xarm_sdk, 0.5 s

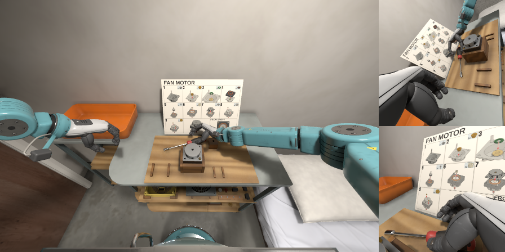R 539 -22 59, -12 74 -66, 99 16 1, 46, tips 15 17 124, 24 76 126, 6 79 126. L 398 287 202, -1 -1 -100, -76 65 0, 31, tips 15 -24 124, 24 -70 125, 6 -70 125. Base. Head 0 47. Camera 143 0 576, 68 0 -73, 0 -100 0
right.set_servo_cartesian([539.4, -21.7, 59.1, 179.5, -48.9, 99.6])
right.set_gripper_position(404)
right.move_thumb(15.0, 17.1, 124.4)
right.move_index(23.6, 76.3, 125.9)
right.move_middle(6.2, 79.2, 125.6)
left.set_servo_cartesian([398.1, 286.8, 201.6, 179.9, -0.6, -130.2])
left.set_gripper_position(275)
left.move_thumb(15.3, -23.6, 124.1)
left.move_index(24.1, -69.6, 125.3)
left.move_middle(6.0, -69.8, 125.2)
base.move(0.0, 0.0, 0.0)
head.move(0.0, 47.1)

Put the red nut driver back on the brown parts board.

right.set_servo_cartesian([539.7, -26.0, 81.5, 179.6, -48.9, 99.7])
right.set_gripper_position(395)
right.move_thumb(14.8, 16.9, 124.4)
right.move_index(23.6, 76.4, 125.9)
right.move_middle(6.6, 76.4, 125.3)
left.set_servo_cartesian([398.1, 286.7, 201.8, 179.9, -0.6, -130.2])
left.set_gripper_position(271)
left.move_thumb(14.6, -23.5, 124.1)
left.move_middle(5.9, -69.8, 125.2)
base.move(-0.1, 0.0, 0.0)
head.move(0.1, 47.2)
